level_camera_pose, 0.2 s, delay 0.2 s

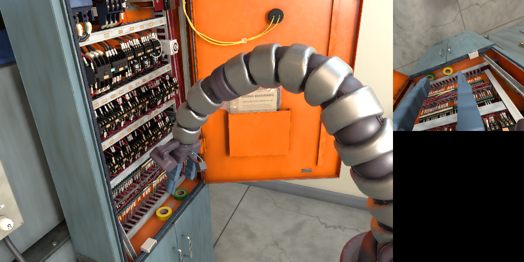R -129 610 880, -30 94 18, -62 -4 -78, 80. Camera 833, -3 42 91, 100 7 0
R468652470470594518438496422080

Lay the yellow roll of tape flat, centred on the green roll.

R459670484464590523435494424077
